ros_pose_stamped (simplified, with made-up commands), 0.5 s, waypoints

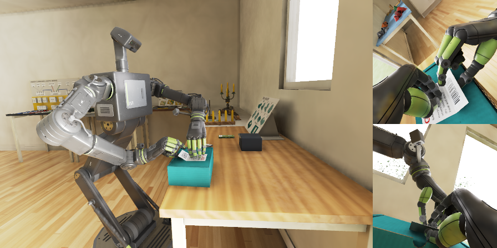R 426 -140 105, 78 50 -36, 44 -3 90, 13, tips 15 26 125, 15 63 125, 6 44 74, -10 40 66, -21 39 59. L 471 -124 89, 0 -1 -100, -25 97 -1, 0, tips 16 -43 122, 21 -53 124, 4 -53 124, -13 -58 122, -27 -59 109. Base. Camera 785 -818 360, -43 88 -18, 90 43 -4
right_pose: {position: {x: 0.4264, y: -0.1395, z: 0.1053}, orientation: {x: 0.487, y: 0.667, z: 0.526, w: 0.203}}
right_gripper: {position: 0.0129}
right_thumb: {thumb_x: 0.0152, thumb_y: 0.0255, thumb_z: 0.1246}
right_index: {index_x: 0.0152, index_y: 0.0630, index_z: 0.1252}
right_middle: {middle_x: 0.0064, middle_y: 0.0437, middle_z: 0.0742}
right_ring: {ring_x: -0.0100, ring_y: 0.0402, ring_z: 0.0660}
right_little: {little_x: -0.0210, little_y: 0.0387, little_z: 0.0595}
left_pose: {position: {x: 0.4712, y: -0.1240, z: 0.0889}, orientation: {x: -0.129, y: 0.992, z: -0.004, w: 0.002}}
left_gripper: {position: 0.0000}
left_thumb: {thumb_x: 0.0158, thumb_y: -0.0430, thumb_z: 0.1221}
left_index: {index_x: 0.0209, index_y: -0.0530, index_z: 0.1238}
left_middle: {middle_x: 0.0042, middle_y: -0.0534, middle_z: 0.1236}
left_ring: {ring_x: -0.0129, ring_y: -0.0576, ring_z: 0.1216}
left_little: {little_x: -0.0274, little_y: -0.0593, little_z: 0.1091}
base: {forward: 0.0000, left: 0.0000, turn_left: 0.000}

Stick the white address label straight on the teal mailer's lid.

right_pose: {position: {x: 0.4135, y: -0.1421, z: 0.1032}, orientation: {x: 0.487, y: 0.667, z: 0.526, w: 0.203}}
right_gripper: {position: 0.0208}
right_thumb: {thumb_x: 0.0151, thumb_y: 0.0178, thumb_z: 0.1255}
right_index: {index_x: 0.0158, index_y: 0.0636, index_z: 0.1252}
right_middle: {middle_x: 0.0063, middle_y: 0.0439, middle_z: 0.0738}
right_ring: {ring_x: -0.0101, ring_y: 0.0406, ring_z: 0.0654}
right_little: {little_x: -0.0206, little_y: 0.0388, little_z: 0.0596}
left_pose: {position: {x: 0.4707, y: -0.1220, z: 0.0808}, orientation: {x: -0.128, y: 0.992, z: 0.000, w: 0.000}}
left_thumb: {thumb_x: 0.0158, thumb_y: -0.0417, thumb_z: 0.1221}
left_index: {index_x: 0.0209, index_y: -0.0538, index_z: 0.1249}
left_middle: {middle_x: 0.0041, middle_y: -0.0552, middle_z: 0.1244}
